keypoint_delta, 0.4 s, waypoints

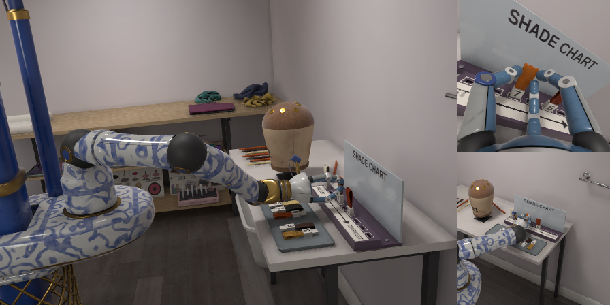R 288 484 1196, 99 1 11, 11 4 -99, 21, tips 0 -30 147, 10 8 147, -10 7 147. Camera 578, -2 29 96, 100 8 0

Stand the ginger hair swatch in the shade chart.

R501505499501501486498500515t500501499i500498499m501498499
